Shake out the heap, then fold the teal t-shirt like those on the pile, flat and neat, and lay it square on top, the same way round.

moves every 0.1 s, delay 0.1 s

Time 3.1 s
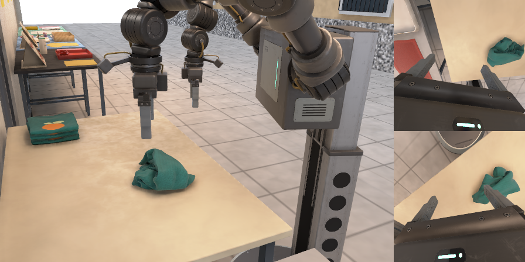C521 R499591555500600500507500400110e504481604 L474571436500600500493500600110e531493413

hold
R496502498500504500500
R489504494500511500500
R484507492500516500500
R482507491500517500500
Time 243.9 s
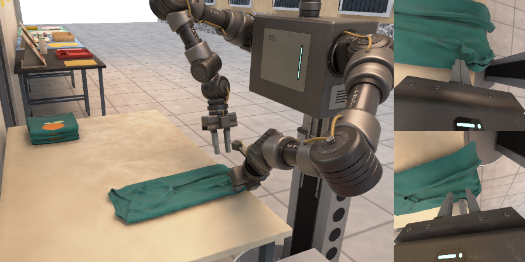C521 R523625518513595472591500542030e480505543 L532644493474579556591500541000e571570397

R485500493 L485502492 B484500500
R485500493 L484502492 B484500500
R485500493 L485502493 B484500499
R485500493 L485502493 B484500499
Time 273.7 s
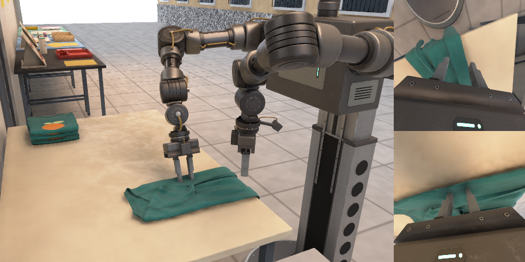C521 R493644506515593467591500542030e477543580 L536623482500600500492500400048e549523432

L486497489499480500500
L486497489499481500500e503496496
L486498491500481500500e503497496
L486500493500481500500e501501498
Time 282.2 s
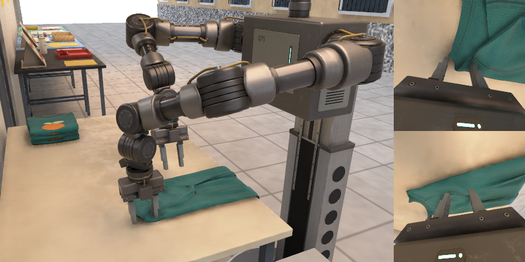C521 R480631503512596475591500542048e451530568 L466645454504600502591495542049e515550433

R472492487508500504500
R471492487508500504500 L500501500
R471493486508500503500
R472500485507500502500
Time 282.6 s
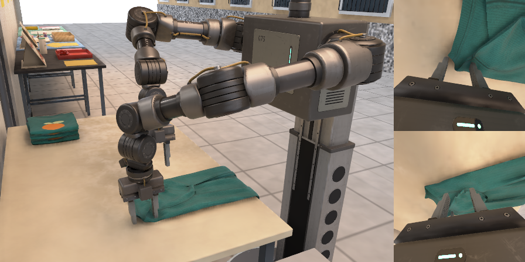C521 R469628497507599486591499542048e454525558 L466645454504600502591495542049e515550433

R473506485507500502503e510501471
R473510485507500502500e512503468
R473510484507500502500
R473511484507500501500
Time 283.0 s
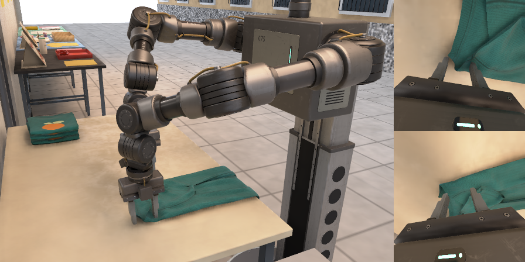C521 R458631491505600496591497542051e459527545 L466645454504600502591495542049e515550433

R475510485506500501500e513520471
R484506491504500501500e509518482
R494503497e504509493
hold
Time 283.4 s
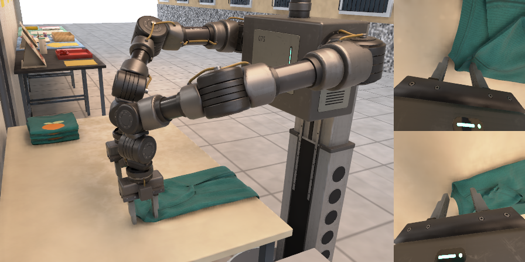C521 R451634487505600502591495542051e463533537 L466645454504600502590495542049e515550433

hold
hold
R499508499
R499517499
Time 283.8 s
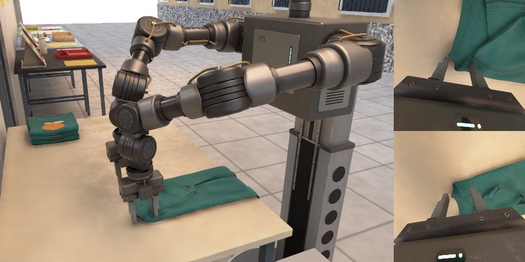C521 R451635487504600502591496542051e463533537 L466645454504600502591495542049e515550433

R499522499
R499520499
R500513499
hold
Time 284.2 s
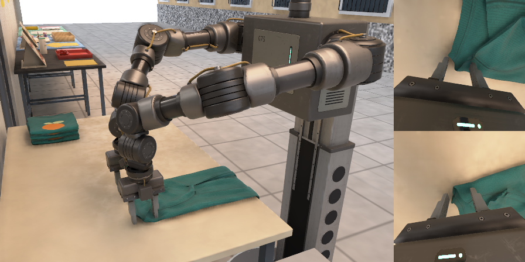C521 R450642486504600502591495542051e464540535 L466645454504600502591495542049e515550433

hold
hold
R500503500
R500506500
R500509500 L500502500
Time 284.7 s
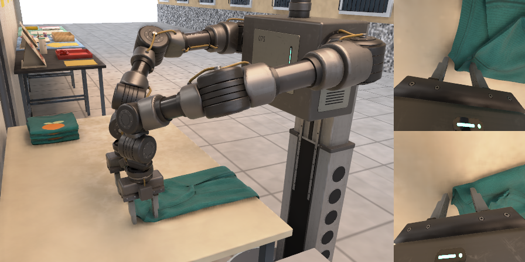C521 R451643486504600502591495542051e464541535 L466645454504600502591495542049e515550433

R500508500
hold
R500502500
R500502500500500500469 L500502500500501500471
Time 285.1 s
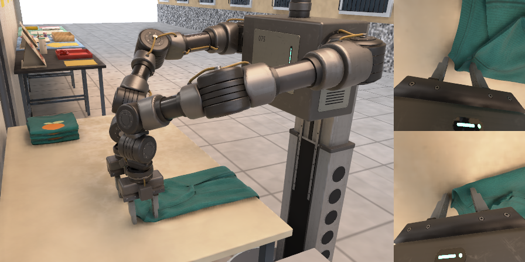C521 R451645486504600502591495542051e464542535 L466645454504600502590495542049e515550433

hold
hold
hold
L499502499500500501497
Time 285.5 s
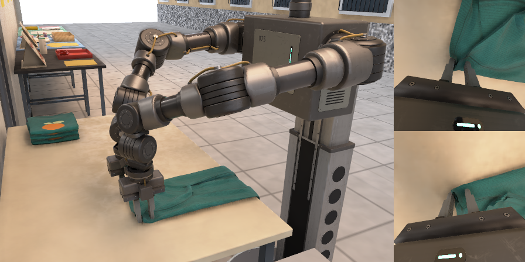C521 R451645486504600502591495542020e464542535 L467645454504600502591495542021e515550434

hold
hold
hold
R499503500500500500490 L499503499499500500491
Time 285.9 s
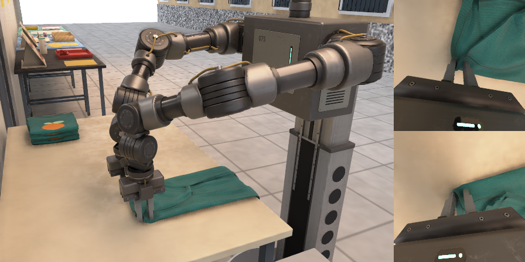C521 R451645486504600502591495542020e464542535 L466645454504600502591496542018e515550433

R499503500500500500490 L499503499500500500491
R499503500500500500490 L499503500500500500495
R499503500500500500491 L499503500500500500495
R499503500500500500494 L499503500500500500495
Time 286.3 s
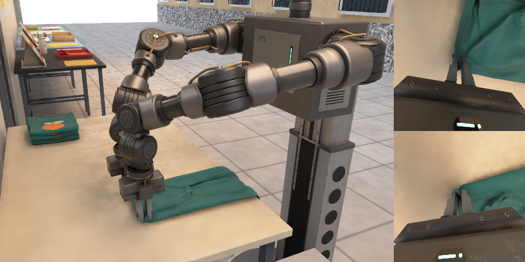C521 R451645486504600502591495542009e464542535 L466645454504600502591496542008e515550433

R499503500500500500495
hold
hold
L499503499500500500490
R500503500500500500490
